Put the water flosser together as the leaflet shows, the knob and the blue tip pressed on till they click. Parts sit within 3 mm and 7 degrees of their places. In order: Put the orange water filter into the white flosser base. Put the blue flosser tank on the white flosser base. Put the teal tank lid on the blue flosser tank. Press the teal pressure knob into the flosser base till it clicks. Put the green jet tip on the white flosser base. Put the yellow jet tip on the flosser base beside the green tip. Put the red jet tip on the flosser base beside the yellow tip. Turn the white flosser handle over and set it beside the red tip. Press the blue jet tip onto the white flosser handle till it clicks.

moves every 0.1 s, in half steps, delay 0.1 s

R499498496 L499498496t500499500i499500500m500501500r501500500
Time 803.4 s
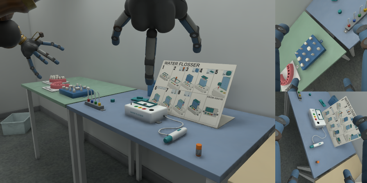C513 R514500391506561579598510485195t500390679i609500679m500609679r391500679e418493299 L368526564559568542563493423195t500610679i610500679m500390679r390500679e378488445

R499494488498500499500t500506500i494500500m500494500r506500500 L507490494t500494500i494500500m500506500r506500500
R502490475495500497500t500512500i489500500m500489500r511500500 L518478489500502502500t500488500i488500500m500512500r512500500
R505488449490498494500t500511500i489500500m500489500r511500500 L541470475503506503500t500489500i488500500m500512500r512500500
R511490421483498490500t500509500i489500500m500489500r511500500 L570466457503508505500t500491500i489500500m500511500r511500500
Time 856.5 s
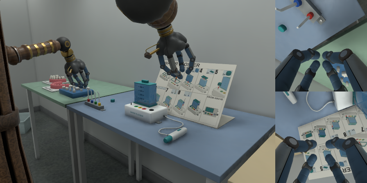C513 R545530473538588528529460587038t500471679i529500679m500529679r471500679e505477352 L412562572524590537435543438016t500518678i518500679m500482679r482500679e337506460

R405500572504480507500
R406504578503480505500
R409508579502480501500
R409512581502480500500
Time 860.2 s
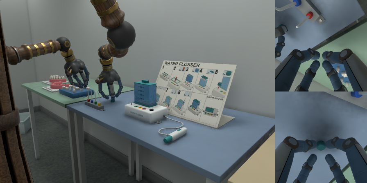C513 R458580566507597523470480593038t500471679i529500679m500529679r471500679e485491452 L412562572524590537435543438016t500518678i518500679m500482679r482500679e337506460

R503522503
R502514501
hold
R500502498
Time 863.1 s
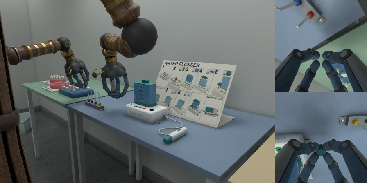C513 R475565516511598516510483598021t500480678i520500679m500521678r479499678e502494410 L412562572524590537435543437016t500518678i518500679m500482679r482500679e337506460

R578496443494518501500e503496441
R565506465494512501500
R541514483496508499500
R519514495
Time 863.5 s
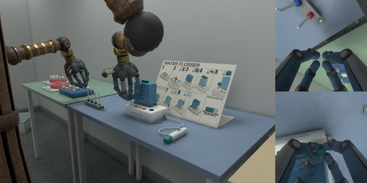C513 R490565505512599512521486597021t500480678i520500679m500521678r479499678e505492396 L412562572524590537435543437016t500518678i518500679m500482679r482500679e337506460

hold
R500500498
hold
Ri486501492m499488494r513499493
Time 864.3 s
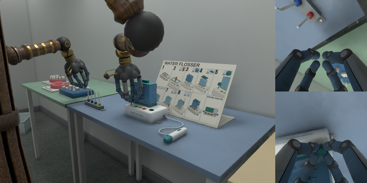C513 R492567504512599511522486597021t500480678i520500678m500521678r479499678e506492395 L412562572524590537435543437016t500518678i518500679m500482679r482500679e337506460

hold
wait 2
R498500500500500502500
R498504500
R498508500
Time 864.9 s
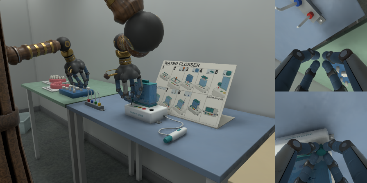C513 R491567505512599511522486596021t500480678i520500678m500521678r479499678e505492395 L412562572524590537435543437016t500518678i518500679m500482679r482500679e337506460

R498510500502500500500
R498510500
R500510498
R500510498
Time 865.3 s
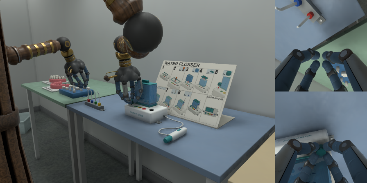C513 R491570505512599512523485596021t500480678i520500678m500521678r479499678e505492395 L412562572524590537435543437016t500518678i518500679m500482679r482500679e337506460

hold
hold
R498500499i487500494m500489495r512501494
Rt500504498i494500497m500495497r506500497
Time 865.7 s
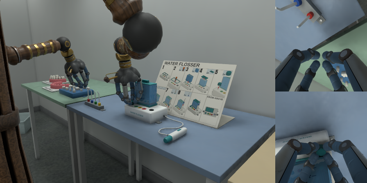C513 R491571505512599512523486596021t500480678i520500678m500521678r479499678e505493395 L412562572524590537435543437016t500518678i518500679m500482679r482500679e337506460

Rt500499500i501500500m499500500r500499500
Rm500501500r499500500
Rt500498500i501500500m500501500r498500500
Rt500498500i502500500m500502500r498500500
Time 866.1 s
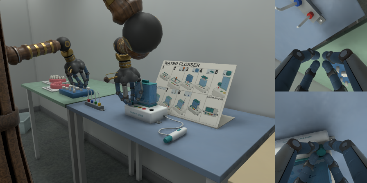C513 R491571505512599512523485596024t500478678i522500679m500522678r478499679e505493395 L412562572524590537435543437016t500518678i518500679m500482679r482500679e337506460

Rt500497500i503500500m500503500r497500500
Rt500498500
Rm500501500r497500500
hold
hold
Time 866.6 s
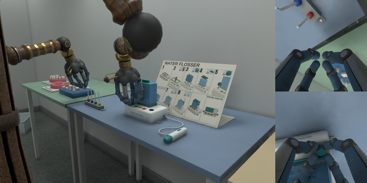C513 R491571505512599512523486596030t500476678i524500679m500525678r475498678e505493395 L412562572524590537435543437016t500518678i518500679m500482679r482500679e337506460

R498490499
R497476497
R497474497503496495500
R497482497509490485500
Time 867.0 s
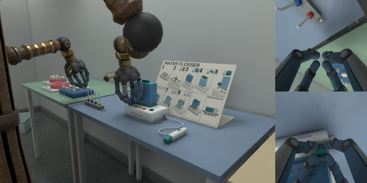C513 R491569505512599512522485596029t500476678i525500679m500525678r474498678e505492395 L412562572524590537435543437016t500518678i518500679m500482679r482500679e337506460

R498490499515482478500r501500500
R498494499517478471500t500499501i499500500m500501500r500502500
R498496499515480471500t500504501i494500500m500495501r505502501
R498496499512484476500t500510501i489500500m500489501r511502501
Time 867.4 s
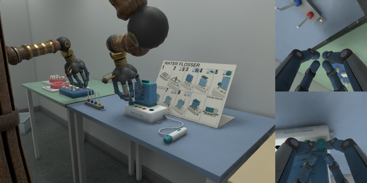C513 R491566505525594524508473596030t500475678i525500679m500525678r474498678e509489391 L412562572524590537435543437016t500518678i518500679m500482679r482500679e337506460

R498498499509490485500t500511500i494500500m500489500r511501500
R498498499t500506499i494500499m500493499r507500499
R498502500t500504498i493500497m500493497r507500497
R498510499t500509495i484500492m500486492r514500492
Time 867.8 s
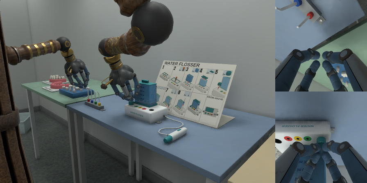C513 R492565505534588532496467594010t500486679i517500679m500515679r484500679e511487389 L412562572524590537435543437016t500518678i518500679m500482679r482500679e337506460

R500516498500500498500t500502499i497500498m500496498r504500498
R500520498t500505497i492500495m500491495r509500495
R498524499t500508495i485500490m500484490r516500490
R498528500t500508495i484499490m500482489r517499489
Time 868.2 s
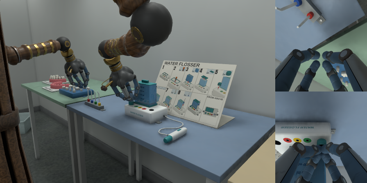C513 R492567505534588532496467594002t500491675i511501676m500512677r488501677e510488389 L412562572524590537435543437016t500518678i518500679m500482679r482500679e337506460

R499526502t500509495i482498488m500479486r520499487
Rt500511494i479497486m501475483r523498484
Rt500512493i477497484m501473481r526498482
Rt500512493i476497484m501472481
R497522505
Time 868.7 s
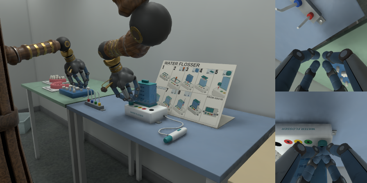C513 R492568504535588532496467594000t500494673i509504675m499512677r489502676e510488389 L412562572524590537435543437016t500518678i518500679m500482679r482500679e337506460

R497514505t500509495i480496487m501476484r522498485
R497500505t500500499i492496496m501489493r510498494
R497490505t500491504i505497502m501503500r496498501
R497484503t500489505i509498504m501507502r492499503
R498484499t500492504r493500502
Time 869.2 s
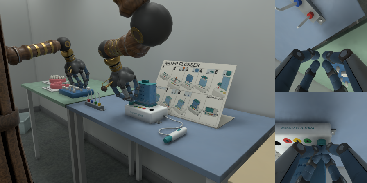C513 R492568505534588532496467594001t500491675i510501676m499511677r489501677e510488390 L412562572524590537435543437016t500518678i518500679m500482679r482500679e337507460

Ri505500502
hold
hold
hold
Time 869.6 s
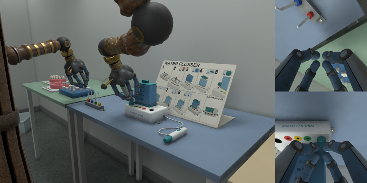C513 R492566505534588532496467594017t500482679i519500679m500518679r482500679e511487389 L412562572524590537435543437016t500518678i518500679m500482679r482500679e337506460

hold
Le486500510
hold
hold
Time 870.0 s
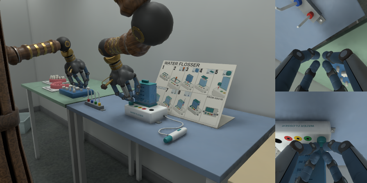C513 R492566505534588532496467594017t500481679i519500679m500518679r481500679e511487389 L412562572524590537435543437016t500518678i518500679m500482679r482500679e336506461

hold
hold
B498499500
B489496500
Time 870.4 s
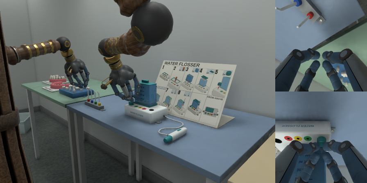C513 R492566505534588532496467594017t500481679i519500679m500518679r481500679e511487389 L412562572524590537435543437016t500518678i518500679m500482679r482500679e335506461

B476491500
B464486500
B454482500
B447480500
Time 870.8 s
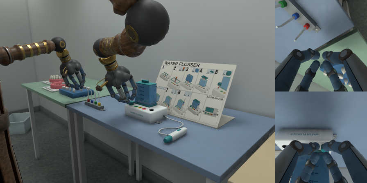C513 R488566497534589532496468595017t500481679i519500679m500518679r481500679e506487380 L408563564524590536435543437016t500518678i518500679m500482679r482500679e331506452

B444478500
B445479500
B449480500
B456483500
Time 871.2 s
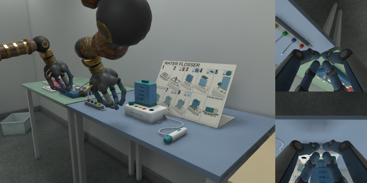C513 R475565469534588532496467594017t500481679i519500679m500518679r481500679e495487357 L395562536524590537435543437016t500518678i518500679m500482679r482500679e320506428

B466486500
B477491500
B490496500
hold
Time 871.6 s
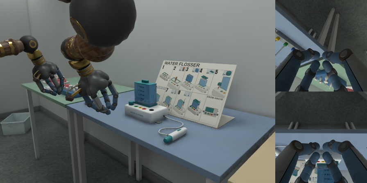C513 R469565456534588532496467594017t500481679i519500679m500518679r481500679e488487341 L389562522524590537435543437016t500518678i518500679m500482679r482500679e313506413

hold
hold
hold
hold
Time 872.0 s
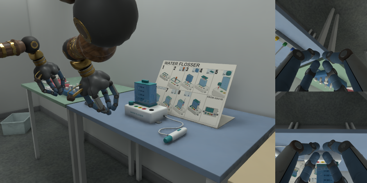C513 R470566458534588532496468595017t500481679i519500679m500518679r481500679e488487341 L390563525524590537435543437016t500518678i518500679m500482679r482500679e313506413

hold
hold
hold
hold
